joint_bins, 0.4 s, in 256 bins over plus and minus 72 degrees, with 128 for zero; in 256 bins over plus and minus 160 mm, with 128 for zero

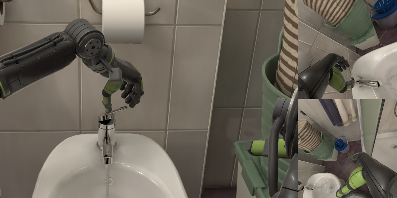R joints 46 37 -35 119 -115 82 -90, 448 -51 812, -19 78 -60, 90 -10 -42, 96, tips 15 -12 123, 21 106 124, 4 106 125, -13 107 122, -28 104 102. L joints -18 18 40 108 16 -66 -4, 290 552 543, -9 18 -98, -88 -48 -1, 44, tips 15 -16 124, 21 -75 125, 4 -74 125, -13 -73 122, -27 -74 109. Torso joints 214. Camera 230 -446 1120, 11 87 -49, 99 -10 5

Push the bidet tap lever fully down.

128 128 128 128 128 128 128 255 128 128 128 128 128 128 128 128 128 128 128 128 128 128 128 122 123 129 132 124 132 127 101 128 125 129 128 128 128 128 128 128 128 128 128 128 128 128 128
